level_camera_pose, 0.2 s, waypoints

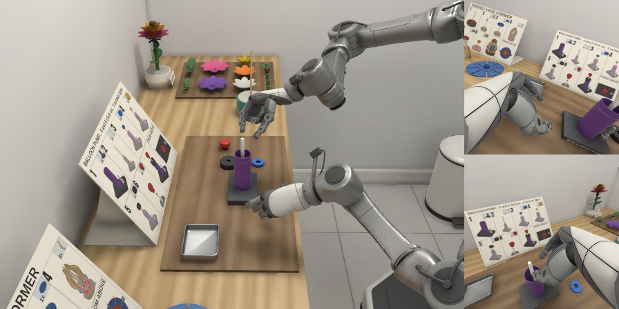R 36 702 1105, -43 77 -48, -75 0 66, 16, tips 15 28 134, 17 73 135, 7 47 80, -11 44 72. L 59 808 936, -40 65 65, 85 0 53, 31, tips 13 -18 134, 17 -83 136, 6 -47 80, -11 -43 71. Base. Camera 906, -1 58 82, 100 2 0
R509675526457577452425500566016t500500500i500500500m500500500r500500500 L515702484460565565585500553031t500500500i500500500m500500500r500500500 B500500500

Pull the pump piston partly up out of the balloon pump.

R508677525458577452425500566012t501505500i500498500m499500500 Lt501500500
